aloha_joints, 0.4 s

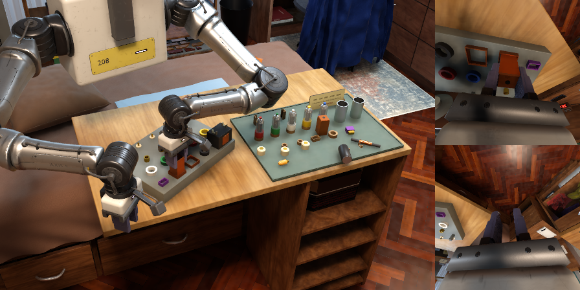R joints 81 41 -84 89 83 -90 12, 581 -234 979, 0 0 -100, 60 -80 0, 25. L joints 59 23 -85 121 62 -97 113, 347 26 880, 0 -1 -100, 30 -95 1, 31. Torso joints 345. Base. Camera 1344 -492 1829, -65 43 -62, 54 84 1
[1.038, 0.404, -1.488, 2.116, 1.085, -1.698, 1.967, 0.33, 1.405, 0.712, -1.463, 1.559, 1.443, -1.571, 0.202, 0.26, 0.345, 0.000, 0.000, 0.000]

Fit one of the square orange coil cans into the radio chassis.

[1.036, 0.405, -1.490, 2.113, 1.081, -1.694, 1.965, 0.45, 1.406, 0.712, -1.462, 1.559, 1.444, -1.571, 0.202, 0.26, 0.345, 0.000, 0.000, 0.000]
